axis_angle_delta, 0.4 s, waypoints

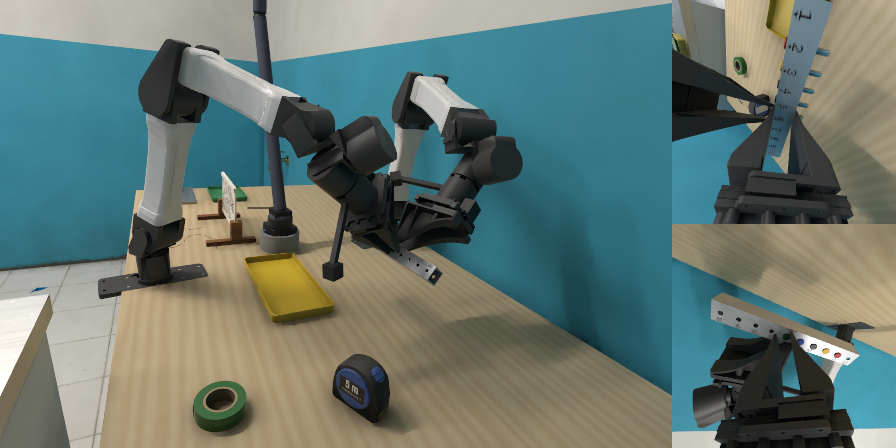R 387 33 147, -5 80 -59, -82 -38 -44, 17. L 374 64 146, 9 -67 -73, -4 73 -68, 25. Camera 828 -361 384, -80 51 -33, 51 85 8

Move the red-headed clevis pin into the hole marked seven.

right position: -0.8 -0.7 0.4; rotation: -0.04 0.97 -0.26 1.7
left position: -0.2 -0.2 0.3; rotation: -0.61 0.12 -0.78 0.5; gripper: 1.5
